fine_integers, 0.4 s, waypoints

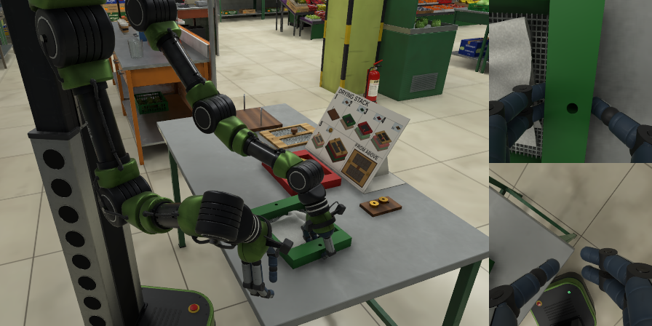R 503 -396 150, 26 0 -97, -33 -94 -9, 22, tips 0 -20 146, 12 19 146, -12 19 147. L 624 -112 21, 5 24 -97, 57 -80 -17, 39, tips 0 28 144, 12 -29 146, -12 -28 146. Base. Camera 544 -994 746, -13 88 -46, 99 14 -1
50308,-39581,15011,-30227,5339,-3985,2245,0,-2043,14580,1152,1920,14647,-1151,1902,14656,62412,-11175,2101,-27896,-8697,-1716,3899,0,2753,14421,1151,-2887,14627,-1151,-2824,14587,0,0,0

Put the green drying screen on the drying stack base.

50301,-39582,15011,-30270,5269,-3867,2272,0,-2021,14605,1152,1896,14660,-1152,1970,14602,62352,-11122,3161,-27854,-8674,-1677,2399,0,253,13521,1152,-687,14027,-1152,-824,13987,-16,-71,-9
